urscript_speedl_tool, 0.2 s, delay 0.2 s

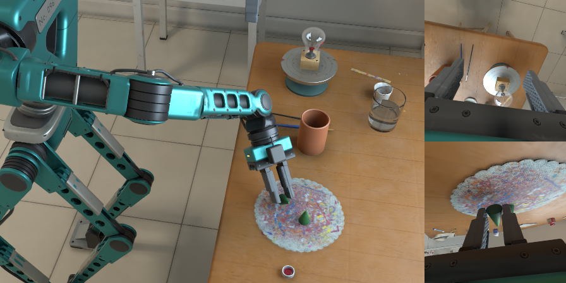R 157 1003 776, 30 71 -64, 90 0 43, 24. L 101 769 1166, 0 100 0, 17 0 99, 94. Camera 1039, 0 73 68, 100 0 0

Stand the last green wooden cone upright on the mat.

speedl(in_tool([0.024, 0.001, 0.008, 0.00, 0.00, 0.00]), a=5) # right
rq_move(195) # right
speedl(in_tool([0.000, 0.000, 0.000, 0.00, 0.00, 0.00]), a=5) # left
rq_move(0) # left
